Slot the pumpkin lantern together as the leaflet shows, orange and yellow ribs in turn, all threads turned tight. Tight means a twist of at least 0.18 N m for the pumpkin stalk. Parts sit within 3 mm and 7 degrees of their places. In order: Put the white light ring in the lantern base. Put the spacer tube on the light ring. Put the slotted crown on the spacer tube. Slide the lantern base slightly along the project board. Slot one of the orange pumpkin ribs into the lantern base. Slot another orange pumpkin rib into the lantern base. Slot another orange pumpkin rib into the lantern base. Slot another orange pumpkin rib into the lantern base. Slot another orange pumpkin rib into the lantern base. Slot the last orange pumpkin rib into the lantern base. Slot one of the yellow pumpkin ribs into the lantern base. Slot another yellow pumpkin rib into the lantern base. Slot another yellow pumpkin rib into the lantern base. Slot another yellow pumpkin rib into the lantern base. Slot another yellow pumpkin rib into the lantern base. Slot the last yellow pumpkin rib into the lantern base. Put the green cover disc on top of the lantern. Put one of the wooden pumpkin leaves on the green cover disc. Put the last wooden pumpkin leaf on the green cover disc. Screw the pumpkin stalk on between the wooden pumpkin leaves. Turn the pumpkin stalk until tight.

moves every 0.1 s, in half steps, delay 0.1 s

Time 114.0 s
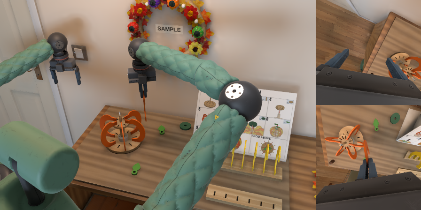C535 R475682531500600499599500511004e549624428 L381693582500600500598500482110e279678519

R402494572502490499500e402518592
R412496562e406520582
R426496551503496500500e416522568
R444498539503496500500e432522553
R461498525e448520541
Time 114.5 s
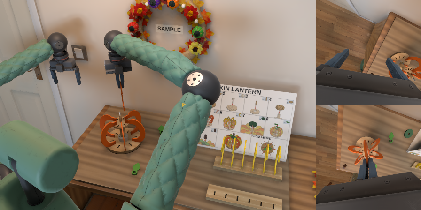C535 R449682551500600499598500518004e526626448 L381693582500600500598500482110e279678519

R480498513e467516529
R494498502
hold
hold
hold
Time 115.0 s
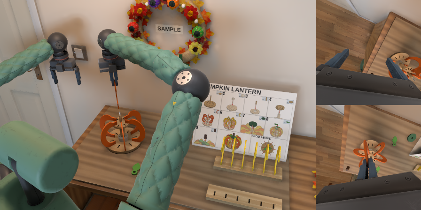C535 R444682555500600500598500520004e520627452 L381693582500600500598500482110e279678519

hold
hold
R502496496
hold
hold
hold
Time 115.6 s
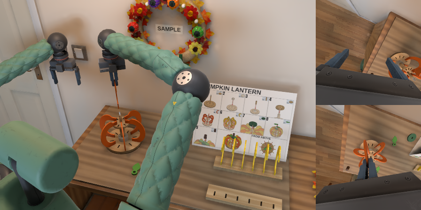C535 R444682555500600500598500519004e520627452 L381693582500600500598500482110e279678519

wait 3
R502524496
R500554497
R502580499e500544526
R500594497e501546527
R500600497e502554529
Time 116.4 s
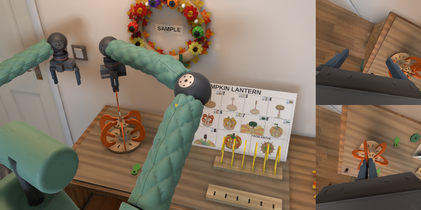C535 R444692555500600500598500519004e522631454 L381693582500600500598500482110e279678519

R499594496e502556529
R501578494e500550526
R502558496e496538521
R502532496
R500508497
